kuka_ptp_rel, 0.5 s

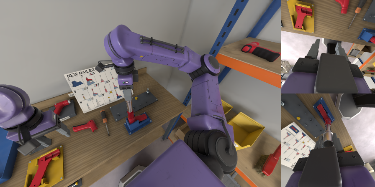R joints 116 50 98 115 -11 -136 -121, 385 -162 317, 0 0 -100, -89 46 0, 32. L joints 142 43 59 119 -25 -98 90, 399 142 252, 2 1 -100, -6 -100 -1, 56. Torso joints 704. Base. Head -34 46. Camera 117 -46 622, 57 -39 -72, -57 -82 0

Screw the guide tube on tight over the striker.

R: PTP_REL {A1 -9.51, A2 1.96, A3 2.77, A4 5.44, A5 -9.62, A6 4.38, A7 -1.26}
R: GRIP(0.0)
L: PTP_REL {A1 0.07, A2 -0.03, A3 0.03, A4 -0.04, A5 0.12, A6 -0.08, A7 0.02}
